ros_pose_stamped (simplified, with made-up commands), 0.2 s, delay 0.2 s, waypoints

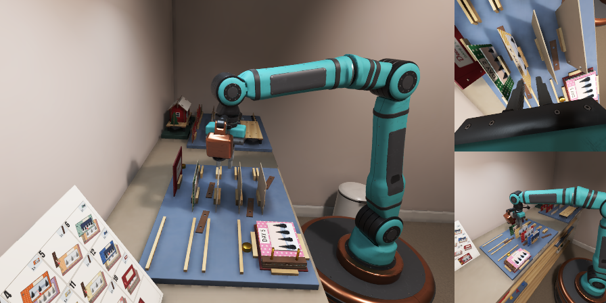R 187 -663 166, 1 0 -100, 26 97 0, 24. Base. Camera 969 -741 532, -92 10 -38, 9 99 5
pose: {position: {x: 0.1870, y: -0.6626, z: 0.1658}, orientation: {x: 0.131, y: 0.991, z: 0.001, w: 0.003}}
gripper: {position: 0.0241}
base: {forward: 0.0000, left: 0.0000, turn_left: 0.000}

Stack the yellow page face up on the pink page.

pose: {position: {x: 0.1537, y: -0.6768, z: 0.1583}, orientation: {x: 0.045, y: 0.999, z: 0.001, w: 0.000}}
base: {forward: -0.0001, left: -0.0001, turn_left: 0.000}
